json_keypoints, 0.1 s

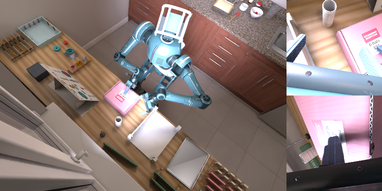R 444 37 89, 71 10 -70, -69 -11 -71, 0. L 485 236 214, 57 -29 -77, -45 -89 0, 110. Base. Camera 897 505 1357, -39 -25 -89, -74 66 14
{"right": {"points": [359.8, 25.0, 173.4, 451.3, 38.0, 96.2, 437.5, 35.7, 82.0]}, "left": {"points": [416.3, 270.3, 305.8, 455.9, 177.6, 213.8, 514.8, 293.5, 214.2]}, "base": [0.0, 0.0, 0.000]}

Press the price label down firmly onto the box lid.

{"right": {"points": [382.8, 28.4, 176.6, 474.2, 41.5, 99.4, 460.0, 39.2, 84.9]}, "left": {"points": [417.0, 270.6, 305.9, 456.4, 177.8, 213.9, 515.4, 293.7, 214.2]}, "base": [0.1, 0.0, 0.000]}
